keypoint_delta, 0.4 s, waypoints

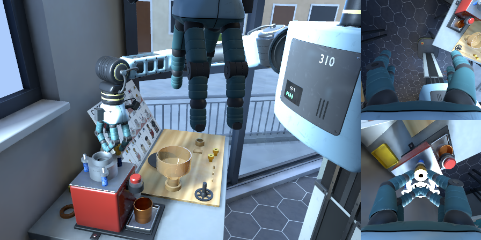R -183 382 638, -6 99 -8, 76 0 -65, 18, tips 19 -17 130, 19 17 131, -19 5 126, -19 -5 126. L 27 99 292, 0 100 0, -17 0 99, 112, tips 19 66 131, 19 -66 131, -19 -66 131, -19 66 131. Base. Camera 605, 1 42 91, 100 -3 0

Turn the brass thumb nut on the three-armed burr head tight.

R499500505518499515464500519t499522490i500468482m500482489r500518489 L501500500499500499499500499 B500500500
